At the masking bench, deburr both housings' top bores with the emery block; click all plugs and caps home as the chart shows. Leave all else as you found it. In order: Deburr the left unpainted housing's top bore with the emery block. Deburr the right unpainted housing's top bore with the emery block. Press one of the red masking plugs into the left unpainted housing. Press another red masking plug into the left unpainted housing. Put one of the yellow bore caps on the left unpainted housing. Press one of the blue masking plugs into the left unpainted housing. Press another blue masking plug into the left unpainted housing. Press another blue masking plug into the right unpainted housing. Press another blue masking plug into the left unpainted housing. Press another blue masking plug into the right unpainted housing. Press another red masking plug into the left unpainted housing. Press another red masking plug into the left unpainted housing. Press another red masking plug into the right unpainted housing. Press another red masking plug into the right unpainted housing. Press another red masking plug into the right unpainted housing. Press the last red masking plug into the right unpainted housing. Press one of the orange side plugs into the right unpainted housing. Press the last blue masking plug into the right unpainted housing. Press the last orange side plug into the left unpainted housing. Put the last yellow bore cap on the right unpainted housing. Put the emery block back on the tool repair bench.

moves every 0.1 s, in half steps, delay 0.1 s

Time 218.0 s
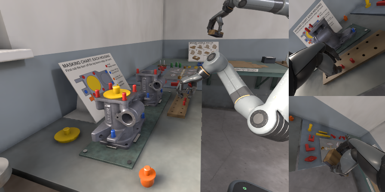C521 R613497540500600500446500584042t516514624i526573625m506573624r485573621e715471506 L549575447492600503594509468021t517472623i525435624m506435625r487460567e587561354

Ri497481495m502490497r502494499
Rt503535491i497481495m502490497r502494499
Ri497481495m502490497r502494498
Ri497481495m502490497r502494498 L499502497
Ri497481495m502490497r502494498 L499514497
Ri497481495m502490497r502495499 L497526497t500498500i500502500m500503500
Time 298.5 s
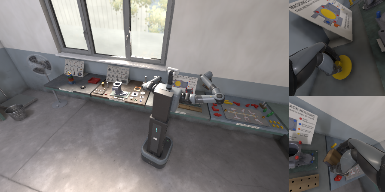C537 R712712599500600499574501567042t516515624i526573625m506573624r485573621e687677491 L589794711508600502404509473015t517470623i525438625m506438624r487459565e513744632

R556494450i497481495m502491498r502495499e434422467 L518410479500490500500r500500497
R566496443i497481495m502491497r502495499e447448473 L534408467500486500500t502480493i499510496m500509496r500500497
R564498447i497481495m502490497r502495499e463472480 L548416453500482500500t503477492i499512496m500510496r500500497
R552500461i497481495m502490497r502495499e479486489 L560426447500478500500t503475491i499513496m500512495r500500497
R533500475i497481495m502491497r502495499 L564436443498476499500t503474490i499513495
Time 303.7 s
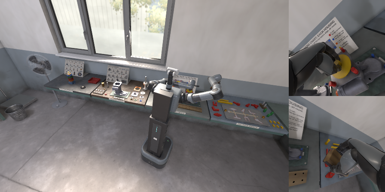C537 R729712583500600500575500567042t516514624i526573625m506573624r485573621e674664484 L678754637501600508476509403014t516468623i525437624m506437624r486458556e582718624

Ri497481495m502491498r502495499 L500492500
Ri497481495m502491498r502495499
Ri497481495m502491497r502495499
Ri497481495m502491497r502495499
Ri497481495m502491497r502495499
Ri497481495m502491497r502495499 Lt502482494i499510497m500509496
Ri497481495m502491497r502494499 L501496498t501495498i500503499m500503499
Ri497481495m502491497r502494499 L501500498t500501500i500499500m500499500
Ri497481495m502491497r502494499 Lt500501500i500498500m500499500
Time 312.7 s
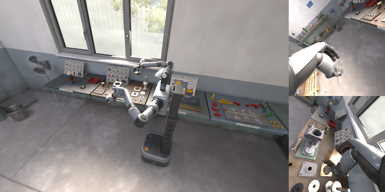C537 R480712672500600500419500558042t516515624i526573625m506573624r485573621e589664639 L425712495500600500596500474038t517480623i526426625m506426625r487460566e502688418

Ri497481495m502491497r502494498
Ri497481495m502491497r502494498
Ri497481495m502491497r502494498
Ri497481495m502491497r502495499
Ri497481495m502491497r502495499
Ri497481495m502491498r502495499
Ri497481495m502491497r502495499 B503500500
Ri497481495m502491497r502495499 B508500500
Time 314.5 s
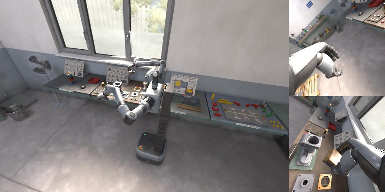C537 R454712679500600500419500558042t516515624i526573625m506573624r485573620e561664647 L399712503500600500596500474038t517480623i526426625m506426625r487460566e473688426

Ri497481495m502491497r502495499 B549500500
Ri497481495m502491497r502495499 B553500500
Ri497481495m502491497r502495499 B555500500
Ri497481495m502491497r502495499 B558500500
Rt502535491i497481495m502491497r502495499 B560500500
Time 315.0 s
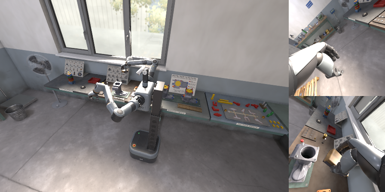C537 R426712687500600500419500558042t516515624i526573625m506573624r485573621e533664655 L372712510500600500596500474038t517480623i526426625m506426625r487460566e445688433

Ri497481495m502491497r502494499 B563500500
Ri497481495m502491497r502494499 B565500500
Rt503535491i497481495m502491497r502494499 B567500500
Ri497481495m502491497r502494498 B569500500
Ri497481495m502491497r502494498 B571500500
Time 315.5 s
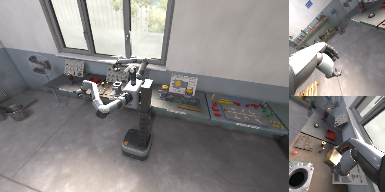C537 R393712696500600500419500558042t516515624i526573625m506573624r485573621e498664665 L338712520500600500596500474038t517480623i526426625m506426625r487460566e410688443

Ri497481495m502491497r502494499 B572500500
Ri497481495m502491498r502495499 B573500500
Ri497481495m502491498r502495499 B574500500
Ri497481495m502491497r502494499 B575500500
Ri497481495m502490497r502494499 B576500500
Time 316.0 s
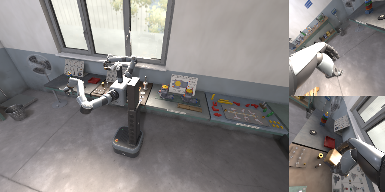C537 R354712707500600500419500558042t516515624i526573625m506573624r485573621e459664676 L300712530500600500596500474038t517480623i526426625m506426625r487460566e372688454

Ri497481495m502490497r502494499 B576500500
Rt504535491i497481495m502491497r502494498 B577500500
Ri497481495m502491497r502494498 B576500500
Ri497481495m502491497r502494499 B576500500
Ri497481495m502491497r502495499 B576500500
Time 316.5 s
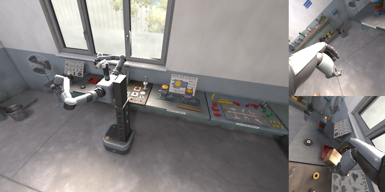C537 R314712718500600500419500558042t516515624i526573625m506573624r485573620e419664687 L260712541500600500596500474038t517480623i526426625m506426625r487460566e332688465

Ri497481495m502491498r502495499 B574500500
Ri497481495m502491498r502494499 B572500500
Ri497481495m502491497r502494499 B571500500
Ri497481495m502490497r502494499 B570500500
Ri497481495m502491497r502494498 B569500500
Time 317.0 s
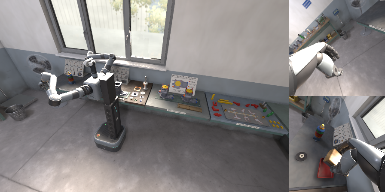C537 R279712728500600500419500558042t516515624i526573625m506573624r485573621e389664695 L225712551500600500596500474038t517480623i526426625m506426625r487460566e301688473

Ri497481495m502491497r502494498 B567500500
Ri497481495m502491497r502494499 B564500500
Ri497481495m502491497r502495499 B561500500
Ri497481495m502491497r502495499 B560500500
Ri497481495m502491497r502494499 B557500500
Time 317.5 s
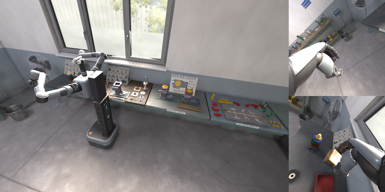C537 R245712737500600500419500558042t516515624i526573625m506573624r485573621e354664705 L190712561500600500596500474038t517480623i526426625m506426625r487460566e267688483

Ri497481495m502491497r502494499 B554500500
Ri497481495m502491498r502494499 B551500500
Ri497481495m502491498r502494498 B548500500
Ri497481495m502491497r502494498 B544500500
Ri497481495m502491497r502494498 B540500500
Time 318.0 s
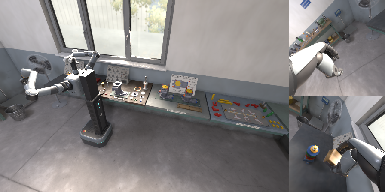C537 R214712746500600500419500558042t516515624i526573625m506573624r485573621e322664714 L160712569500600500596500474038t517480623i526426625m506426625r487460566e235688492

Ri497481495m502491497r502495499 B537500500
Ri497481495m502491497r502495499 B534500500
Ri497481495m502491497r502495499 B530500500
Ri497481495m502491497r502495499 B526500500
Ri497481495m502491497r502495499 B522500500
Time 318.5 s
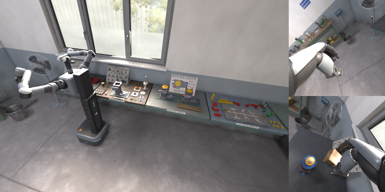C537 R196712751500600500419500558042t516515624i526573625m506573624r485573620e305664719 L142712574500600500596500474038t517480623i526426625m506426625r487460566e217688497

Ri497481495m502491497r502495499 B518500500
Ri497481495m502491497r502495499 B514500500
Ri497481495m502491498r502495499 B509500500
Ri497481495m502491498r502495499 B505500500
Ri497481495m502491497r502494499 B502500497
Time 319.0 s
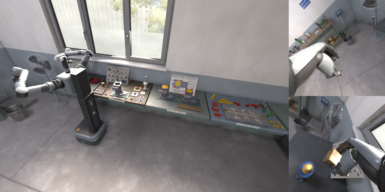C537 R189712753500600500419500558042t516515624i526573625m506573624r485573621e299664720 L134712576500600500596500474038t517480623i526426625m506426625r487460566e211688499

Ri497481495m502491497r502494499 B500500488
Ri497481495m502491497r502494499 B500500474
R504500502i497481495m502491497r502494499 L501500503 B500500458
Ri497481495m502491497r502494498 B500500445
R502500505i497481495m502491497r502494498 L500500504 B500500436
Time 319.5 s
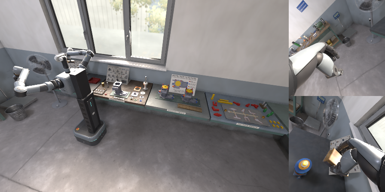C537 R199712758500600500423500564042t516515624i526573625m506573624r485573621e306664719 L133712586500600501594500467038t517480623i526426625m506426625r487460566e204688503

Ri497481495m502491497r502494498 L503498503 B500500430
R503498499i497481495m502491498r502495499 L502498501 B500500427
Ri497481495m502491498r502495499 B500500427
Ri497481495m502491497r502495499 B500500431
Ri497481495m502491497r502495499 B500500439
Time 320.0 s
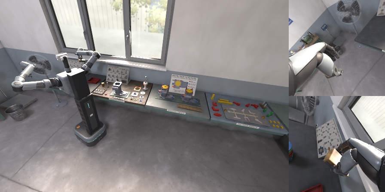C537 R245712775500600500444500583042t516515624i526573625m506573624r485573621e338664705 L132712628500600500581500442038t517480623i526426625m506426625r487460566e175688532

Rt503535491i497481495m502491497r502495499 B500500449
Ri497481495m502491497r502495499 B500500462
R496498498i497481495m502491497r502494499 B500500476
Ri497481495m502491497r502494499 L497500497
R494498498i497481495m502491497r502494499 L496500494
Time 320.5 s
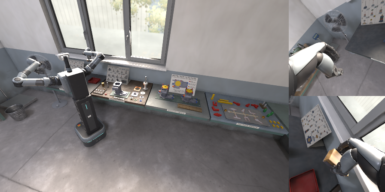C537 R270712778500600500457500590042t516515624i526573625m506573624r485573621e350664697 L137712650500600500572500430038t517480623i526426625m506426625r487460566e166688545

Ri497481495m502491497r502494499
Ri497481495m502491497r502494498 L501500498
Ri497481495m502491497r502494498
R502500501i497481495m502491497r502494498
Ri497481495m502491498r502495499
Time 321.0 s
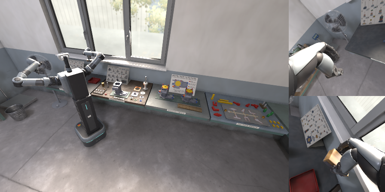C537 R269712778500600500457500590042t516514624i526573625m506573624r485573620e350664697 L137712649500600500572500431038t517480623i526426625m506426625r487460566e167688544

Ri497481495m502491498r502495499
Ri497481495m502491497r502495499
Ri497481495m502491497r502495499
R502502501i497481495m502491497r502495499
R507518505501496498500i497481495m502491497r502495499
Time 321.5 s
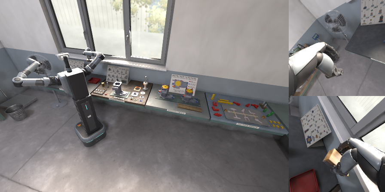C537 R269712778500600500457500590042t516515624i526573625m506573624r485573621e350664697 L137712649500600500572500431038t517480623i526426625m506426625r487460566e167688544

R513538510501490498500i497481495m502491497r502494499
R521564516503484497500i497481495m502491497r502494499
R526582520506480496500i497481495m502491497r502494499
R530594522507476494500i497481495m502491497r502494499
R531596524505472493500i497481495m502491497r502494498
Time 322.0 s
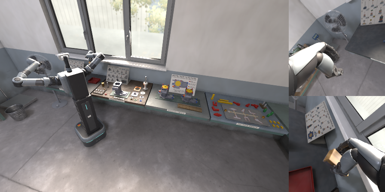C537 R275730783504600504443499582042t516515624i526573625m506573624r485573621e350665698 L137712649500600500572500431038t517480623i526426625m506426625r487460566e167688544

R531598524505470493500i497481495m502491497r502494498
R531596524507470494500i497481495m502491497r502494499
R532596522507470494500i497481495m502491498r502495499
R532594522507470494500i497481495m502491498r502495499
R532596522507470494500i497481495m502491497r502494499
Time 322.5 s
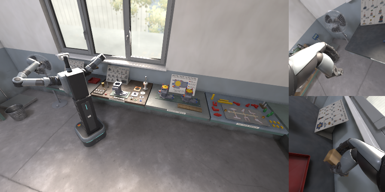C537 R284756790507599511422499563042t516515624i526573625m506573624r485573621e350673706 L137712649500600500572500431038t517480623i526426625m506426625r487460566e167688544

R532596522507472494500i497481495m502491497r502494499
R529596523507474494500i497481495m502491497r502494499
R529594523507476494500i497481495m502491497r502494498
R528584521504482495500i497481495m502491497r502494498
R523568518503490497500i497481495m502491497r502494498
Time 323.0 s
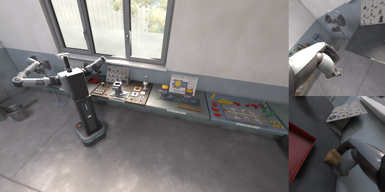C537 R291782796509598518410500543042t516514624i526573625m506573624r485573620e348686715 L137712649500600500572500431038t517480623i526426625m506426625r487460566e167688544

R515546520i497481495m502491497r502495499
R509526519i497481495m502491497r502495499
R504510511i497481495m502491498r502495499
Ri497481495m502491497r502495499
Ri497481495m502491497r502495499
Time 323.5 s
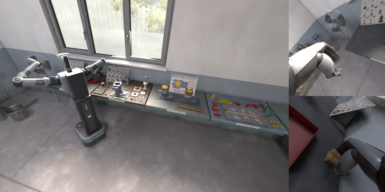C537 R294790800509598519409500542042t516515624i526573625m506573624r485573621e347692718 L137712649500600500572500431038t517480623i526426625m506426625r487460566e167688544

Ri497481495m502491497r502494499
Ri497481495m502491497r502494499
Ri497481495m502491497r502494499
Ri497481495m502491497r502494498
R497498501i497481495m502491497r502494498
Ri497481495m502491497r502494499
R500498500i497481495m502491498r502495499
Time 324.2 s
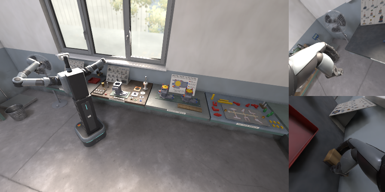C537 R293789800509598519409500542042t516514624i526573625m506573624r485573620e347692718 L137712649500600500572500431038t517480623i526426625m506426625r487460566e167688544

Ri497481495m502491498r502495499
Ri497481495m502491497r502494499
R501504503i497481495m502491497r502494499
R501512507i497481495m502491497r502494499
R503522514500502500500i497481495m502491497r502494498
R504532517500504500500i497481495m502491497r502494498
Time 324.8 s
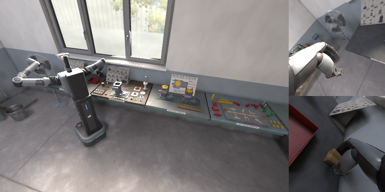C537 R294791801509598519409500542042t516515624i526573625m506573624r485573621e346694719 L137712649500600500572500431038t517480623i526426625m506426625r487460566e167688544

R503534514i497481495m502491497r502494498
R501528507i497481495m502491497r502495499
R502520501i497481495m502491498r502495499
R501516498i497481495m502491498r502495499
R501516498i497481495m502491497r502495499
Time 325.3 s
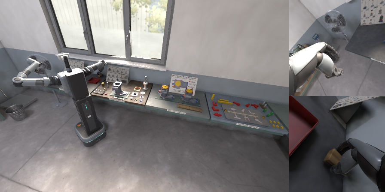C537 R294799803509598519410500544042t516515624i526573625m506573624r485573621e345700721 L137712649500600500572500431038t517480623i526426625m506426625r487460566e167688544

R500514500i497481495m502491497r502495499
R500508500i497481495m502491497r502494499
R500504500i497481495m502491497r502494499
Ri497481495m502491497r502494499
Ri497481495m502491497r502494499
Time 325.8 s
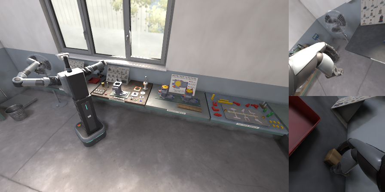C537 R294801804509598519410500543042t516514624i526573625m506573624r485573621e345701722 L137712649500600500572500431038t517480623i526426625m506426625r487460566e167688544

Ri497481495m502491498r502494499
Ri497481495m502491498r502494499
R501502498t502533492i497482495m501491497r502495499
Rt501517498i498491499m501496499r501497499
R500502500t500499500i500500501m500500499r500499500
Ri500501500m500501500r500501500
Rt500499500i500502500m500502500r500502500
Rt500499499i500502499m500502500r500503500
Rt500498500i500503500m500503500r500503500
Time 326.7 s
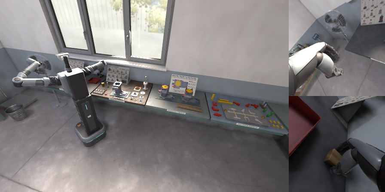C537 R294801803509598519410500543046t516512624i526575625m506575624r485574621e344701722 L137712649500600500572500431038t517480623i526426625m506426625r487460566e167688544

Rt501494500i501508500m500509501r499509500
Rt501495500i501509500r499509500
Rt501498500m500506500
Rt500501500
Rm500501500
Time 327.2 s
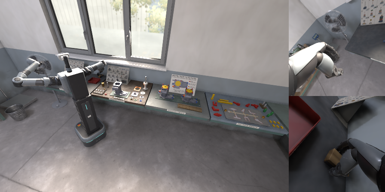C537 R294801803509598519410500543061t517507623i527585625m506585624r484585621e345701722 L137712649500600500572500431038t517480623i526426625m506426625r487460566e167688544

hold
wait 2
R499488497
R499468493
R497456486
R495454481
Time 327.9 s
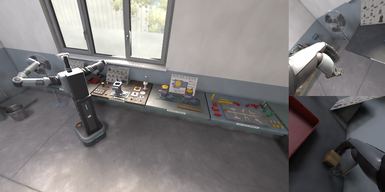C537 R294796802509598519410500543061t517508623i527585625m506585625r484585621e346697720 L137712649500600500572500431038t517480623i526426625m506426625r487460566e166688545

R489450465
R484446445
R482444427
R479440417
R476438415
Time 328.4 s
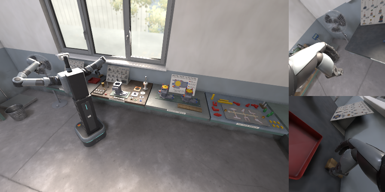C537 R290781787509598519410500543060t517508623i527585625m506585625r484585621e350680711 L137712649500600500572500431038t517480623i526426625m506426625r487460566e166688545

R476440415
R480452426
R484466445
R491482470
R497494488
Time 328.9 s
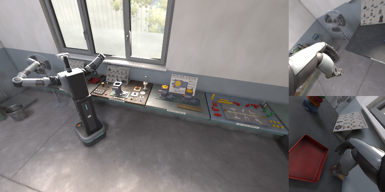C537 R286769770509598519410500543060t517508623i527585625m506585625r484585621e351668699 L137712649500600500572500431038t517480623i526426625m506426625r487460566e166688545

hold
hold
hold
hold
hold
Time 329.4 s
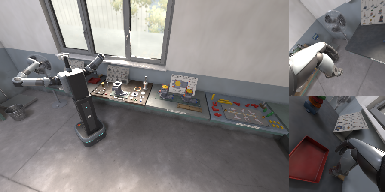C537 R285769769509598518410500543060t517508623i527585625m506585625r484585621e351667699 L137712649500600500572500431038t517480623i526426625m506426625r487460566e167688544

hold
hold
hold
hold
hold
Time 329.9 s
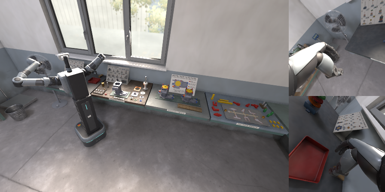C537 R285769770509598518410500543060t517508623i527585625m506585625r484585621e351667699 L137712649500600500572500431038t517480623i526426625m506426625r487460566e167688544

done
